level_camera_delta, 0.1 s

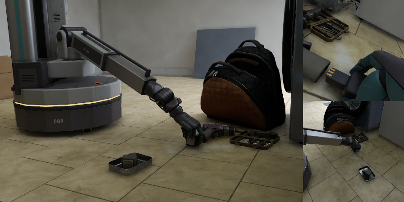R 176 443 1372, 14 97 20, 81 0 -59, 49, tips 15 17 122, 23 80 123, 6 81 123, -8 29 64, -17 31 57. Camera 478, -1 19 98, 100 3 0

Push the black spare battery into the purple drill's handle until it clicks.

R503500505500498501484t503525493i499489499m500484497r499501499l501500501
